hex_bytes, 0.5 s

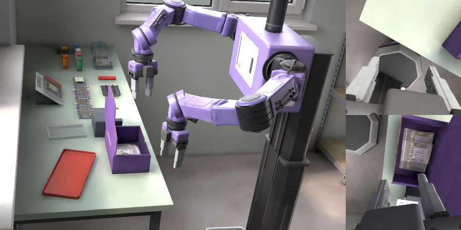R -32 748 1598, 4 100 -7, -83 0 -56, 46. L 91 902 1428, -3 100 -2, -55 0 83, 74. Base. Camera 1011, 5 46 89, 99 -11 0

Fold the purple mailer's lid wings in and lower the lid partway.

3408698497C28DF9979F094489669B75E854BC75BD800800800
